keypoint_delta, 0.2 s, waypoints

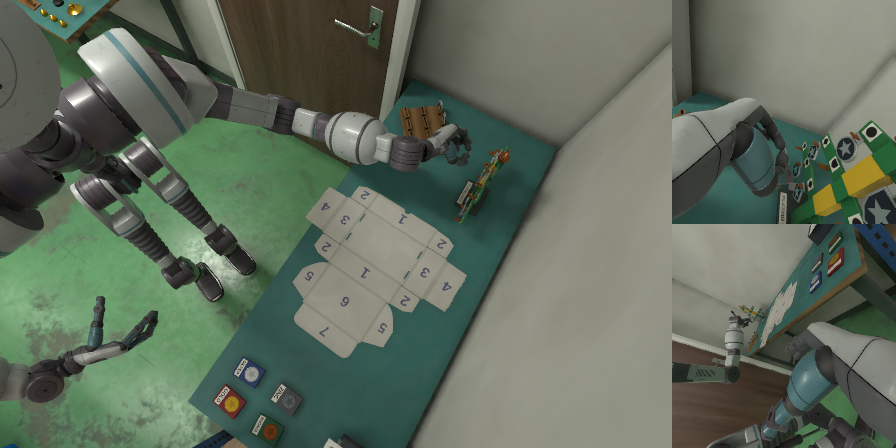R -595 1098 143, 25 3 97, 93 26 -25, 119, tips 21 -14 152, 30 130 154, 6 130 155. L 403 1047 608, 78 59 -20, -23 -2 -97, 1, tips 24 -43 133, 27 -73 135, 9 -56 79. Base. Camera 1183, 0 94 34, 100 0 0

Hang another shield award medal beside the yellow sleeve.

R500500500t500500500i500500500m500500500 L522487487494498482496497472t501495498i501505498m500501501 B500500500
